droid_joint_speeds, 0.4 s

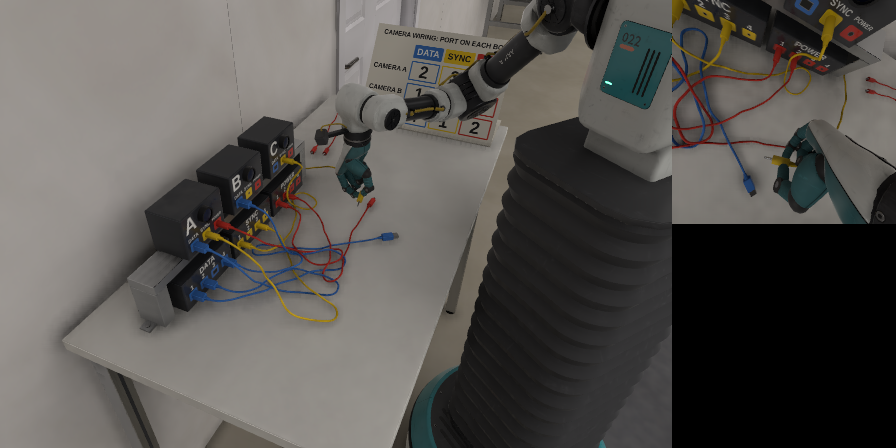R joints -7 40 116 40 -107 91, 304 -363 74, -23 55 -80, 18 -79 -59, 2, tips 17 35 106, 18 58 108, 6 45 62, -10 43 56, -22 42 51. Torso joints 452. Base. Camera 791 425 722, -37 -70 -62, -89 46 1

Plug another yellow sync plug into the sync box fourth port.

[-0.01, 0.02, 0.00, 0.02, 0.02, 0.01, 1.00, 0.000, 0.000, 0.000, 0.000, 0.000, 0.000, 0.000, 0.000, 0.000, 0.000, 0.000, 0.000, 0.000, 0.000, 0.000, 0.000, 0.001, 0.001, 0.000]
